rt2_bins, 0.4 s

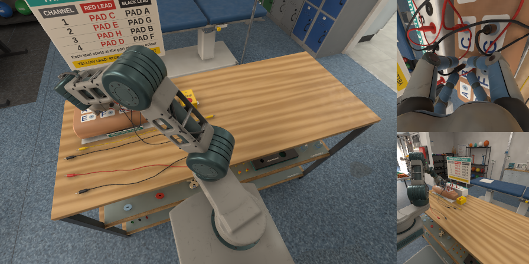R 651 339 944, 57 -1 -82, -57 72 -40, 31, tips 0 -25 157, 25 0 157, 0 25 158, -24 0 157. Base. Head -18 56. Camera 8 141 1525, 53 -17 -83, -31 -95 0

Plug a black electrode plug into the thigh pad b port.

0 131 128 129 128 137 128 205 128 128 128 128 128 128 128 128 128 128 128 128 128 128 128 128 128
